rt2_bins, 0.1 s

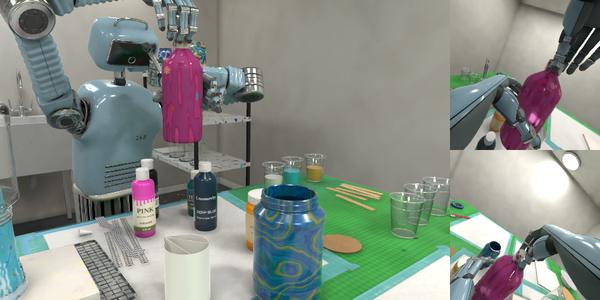R 536 -82 446, 15 -5 -99, 94 -31 15, 27, tips 15 71 126, 26 116 128, 7 113 128, -11 107 122, -28 111 106. L 528 -67 322, 40 -81 -42, -90 -43 -3, 108, tips 16 -23 127, 25 -155 127, 6 -155 127, -11 -156 122, -28 -156 103. Camera 1138 -551 354, -69 69 -19, 71 71 0

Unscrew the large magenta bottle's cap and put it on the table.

0 128 128 128 128 128 128 226 128 128 128 128 128 128 128 128 128 128 128 128 128 128 128 130 124 125 129 129 128 0 128 126 128 128 128 128 128 128 128 128 130 128 128 130 129
